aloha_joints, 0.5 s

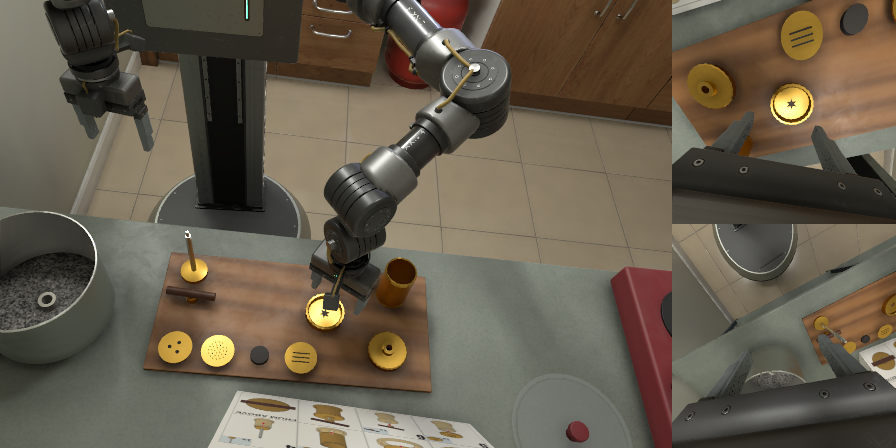R joints 130 18 -112 140 -55 11 -134, 368 -121 260, 10 8 -99, 28 95 11, 92. L joints 96 31 -114 89 -70 5 116, 563 267 87, 0 1 -100, -54 -84 -1, 80. Torso joints 740. Base. Camera 1007 140 980, -55 12 -82, 2 99 13
[1.680, 0.536, -1.985, 1.560, -1.215, 0.094, 2.019, 0.73, 2.271, 0.321, -1.961, 2.436, -0.952, 0.198, -2.332, 0.84, 0.740, 0.000, 0.000, 0.000]

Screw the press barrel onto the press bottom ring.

[1.887, 0.801, -2.072, 1.736, -1.273, 0.172, 2.112, 0.73, 2.038, -0.006, -2.044, 2.292, -0.900, -0.461, -1.358, 0.84, 0.741, 0.000, 0.000, 0.000]
